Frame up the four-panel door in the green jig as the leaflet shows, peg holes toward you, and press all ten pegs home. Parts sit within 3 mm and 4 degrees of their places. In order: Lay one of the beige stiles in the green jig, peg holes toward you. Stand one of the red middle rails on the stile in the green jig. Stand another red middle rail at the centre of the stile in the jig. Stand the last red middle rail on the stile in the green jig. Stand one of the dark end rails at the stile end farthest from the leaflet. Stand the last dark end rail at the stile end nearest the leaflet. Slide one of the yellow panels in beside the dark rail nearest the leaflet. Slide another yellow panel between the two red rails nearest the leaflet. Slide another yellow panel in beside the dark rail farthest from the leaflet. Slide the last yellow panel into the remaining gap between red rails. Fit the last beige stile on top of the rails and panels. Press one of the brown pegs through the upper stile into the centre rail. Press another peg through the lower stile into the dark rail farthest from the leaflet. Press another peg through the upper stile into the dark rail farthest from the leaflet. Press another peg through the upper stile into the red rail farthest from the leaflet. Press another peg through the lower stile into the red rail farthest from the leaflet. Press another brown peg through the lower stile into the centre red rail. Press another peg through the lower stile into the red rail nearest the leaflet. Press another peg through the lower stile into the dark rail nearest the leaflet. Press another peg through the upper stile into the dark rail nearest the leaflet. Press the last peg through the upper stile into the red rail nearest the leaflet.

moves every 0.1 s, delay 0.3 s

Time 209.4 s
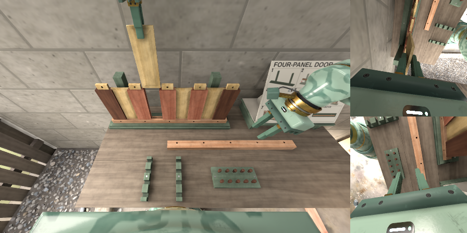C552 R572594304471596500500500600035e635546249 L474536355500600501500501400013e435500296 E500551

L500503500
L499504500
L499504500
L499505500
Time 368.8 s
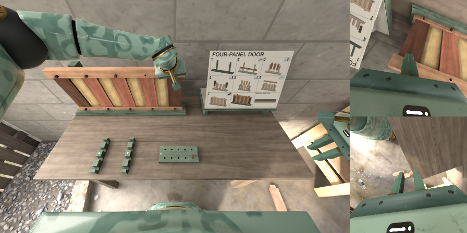C551 R609595285500600501519499598024e637546218 L499585373516580558402520500000e431522306 E500551

hold
hold
L498500508
L498499499
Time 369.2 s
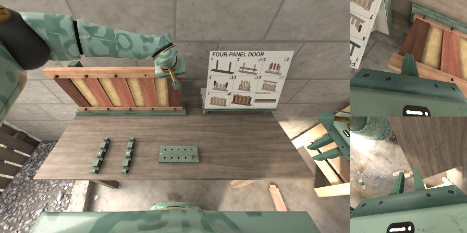C551 R609595285500600501519499598024e637546219 L499585373517580557402520501000e431522306 E500551

L498499487501499500500
L502504471496499499500
L504508462492498497510
L507514464487496496507
L507519471483496496500
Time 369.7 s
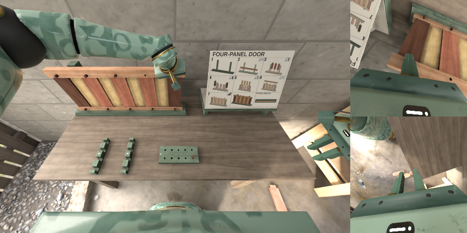C552 R609595285500600500519500598024e637545217 L499585370516580558402520500000e430520304 E500551

L508522474481496496505
L509521474481495496507
L509520473482495495500
L509519473482496495503
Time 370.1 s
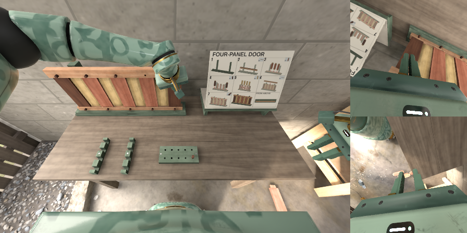C552 R609595285500600500519500598024e637545218 L502591356518588544403524492004e428522305 E500551

L508519474482496495500
L509520473482496495503
L508519473482496495500
L508518473482496496503
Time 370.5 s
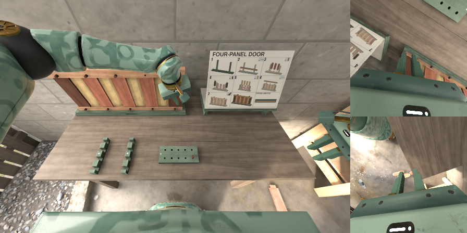C552 R609595285500600500519500598024e637545218 L506601344523596518406527477014e429531307 E500551

L508518474482495496500
L509518474482495495503
L509518474482496495500
L509518474483496495500
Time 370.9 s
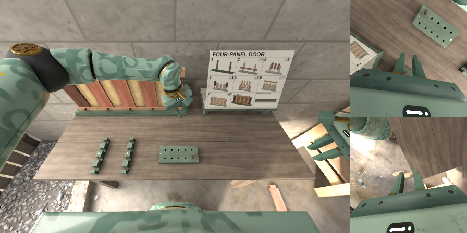C552 R609595285500600500519500598024e637545218 L509608334528596497410525465020e430538307 E500551

L510517474482496495500
L509516474482496495500
L509516474482495496500
L509516474482495496500
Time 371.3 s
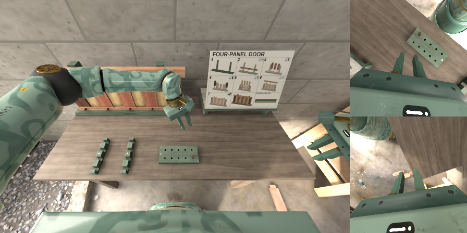C552 R609595285500600500519500598024e637545218 L513616323536590474414520453023e431548307 E500551

L509516475483496495500
L509517475483496495500
L509520476483496495500
L508525479485496496500
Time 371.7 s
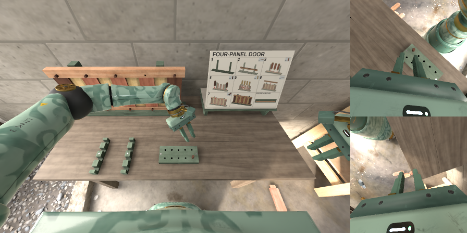C552 R609595285500600500519500598024e637545218 L517624312543578454419512443023e432560305 E500551

L505526487491497498500
L502525494496499499500
L500515498
hold
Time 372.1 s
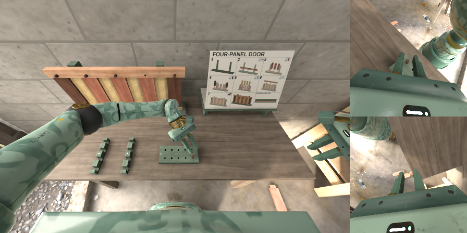C552 R609595285500600500519500598024e637545218 L521633302551561440423502436023e435573300 E500551

L499500500
hold
L500501500
L500505499
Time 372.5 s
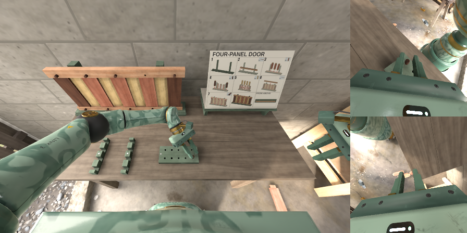C552 R609595285500600500519500598024e637545218 L521640300552559438423500436023e438577298 E500551

L500510499
L500513499
L500513499
L500508500
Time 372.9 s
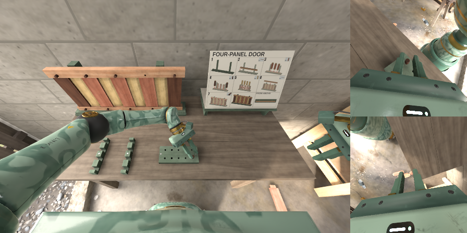C552 R609595285500600500519500598024e637545218 L521641300552559438423500436023e438578298 E500551

hold
hold
L500499499500500500477
hold
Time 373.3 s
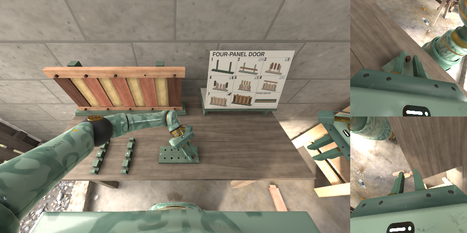C552 R609595285500600500519500598024e637545218 L521645300552559438423500436023e440580297 E500551

hold
L499500500
hold
hold
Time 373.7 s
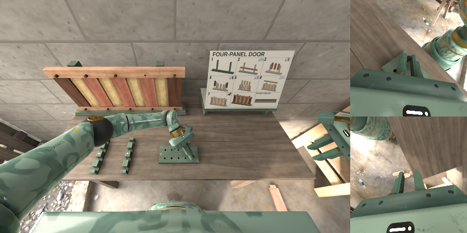C552 R609595285500600500519500598024e637545218 L521645300552559438423500436011e440580297 E500551

hold
L500490500
L499479501501500500500
L493472506505501501500
L487472512510502502500
L482476517514504503500
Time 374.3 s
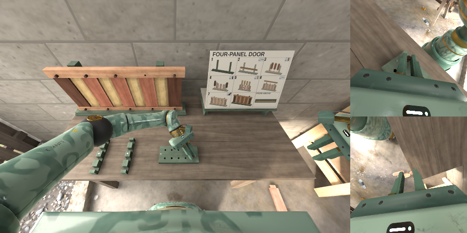C552 R609595285500600500519500598024e637545218 L521644300552559438423500436011e439580297 E500551

L478479521516505504500
L477481522516504505500
L476481523517504505500
L476481523518505505500
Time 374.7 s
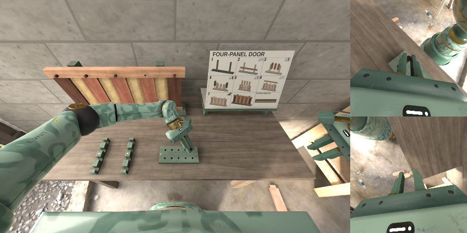C552 R609595285500600500519500598024e637545218 L516633305549568446422507438012e431570301 E500551

L476481523518505505500
L477480523517505505500
L477480524518504505500
L477480524518504505500
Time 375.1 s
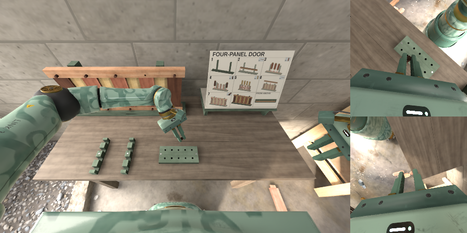C552 R609595285500600500519500598024e637545218 L506625315541583462417516447012e423557304 E500551

L477480523517505505500
L476479524518505505500
L477479524518504505500
L476478524518504505500
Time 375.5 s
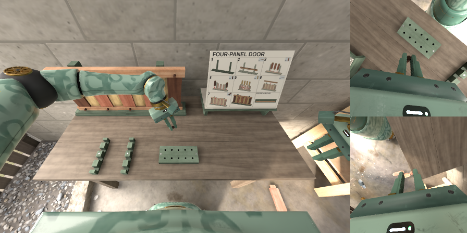C552 R609595285500600500519500598024e637545218 L495615326532594486412524459012e415542304 E500551

L477479523517504504500
L477478524518505504500
L477478524518505505500
L477477524518504505500
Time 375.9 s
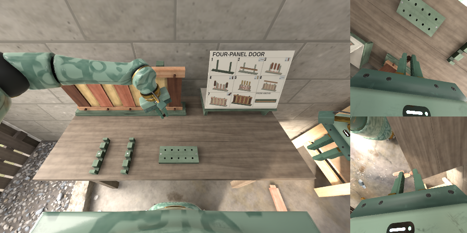C552 R609595285500600500519500598024e637545218 L486607335526596506408526470012e410535302 E500551

L478477523518504505500
L477476524518504505500
L477477524518504505500
L479478526517504504500
